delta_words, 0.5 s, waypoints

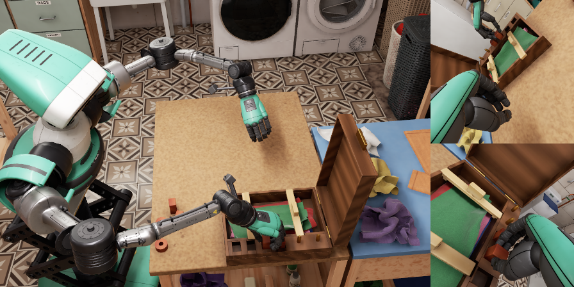R 100 1085 731, 2 100 0, 99 -2 12, 17, tips 16 30 124, 21 63 125, 4 62 125, -13 57 122, -27 59 109. L 91 1029 1085, 25 97 -3, -11 6 99, 4, tips 15 -38 125, 21 -56 125, 4 -56 125, -12 -57 121, -27 -59 109. Base. Camera 1171, -3 70 72, 100 4 0

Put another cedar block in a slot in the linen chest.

R up 2 tipleft 1 close 14t501516495i500491497m500494498r500500500 L right 1 tipaway 0 open 1t500500500i500500500m500500500r500500500l500500500 B500500500
